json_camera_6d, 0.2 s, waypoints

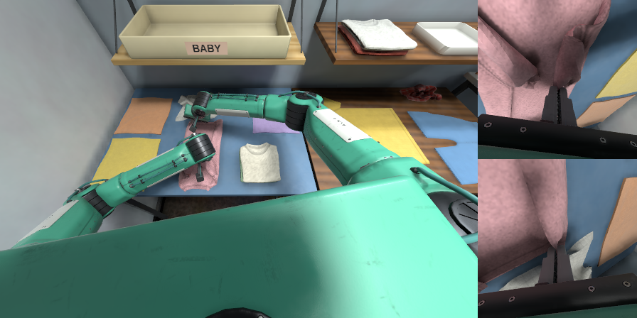R -234 -194 811, -46 12 88, -89 -16 -44, 2. L -197 -12 679, -39 10 91, -92 -12 -38, 2. Base. Camera 646, 0 -50 -87
{"right": {"position": [-0.234, -0.194, 0.811], "rotation": [-0.090, 0.980, -0.177, -0.886, -0.159, -0.436], "gripper": 0.002}, "left": {"position": [-0.197, -0.012, 0.679], "rotation": [-0.074, 0.987, -0.144, -0.917, -0.124, -0.379], "gripper": 0.002}, "base": [0.000, 0.000, 0.000]}

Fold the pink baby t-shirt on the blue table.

{"right": {"position": [-0.228, -0.191, 0.817], "rotation": [-0.093, 0.978, -0.189, -0.869, -0.172, -0.464], "gripper": 0.000}, "left": {"position": [-0.184, -0.003, 0.693], "rotation": [-0.083, 0.986, -0.146, -0.907, -0.136, -0.399], "gripper": 0.000}, "base": [0.000, 0.000, 0.000]}
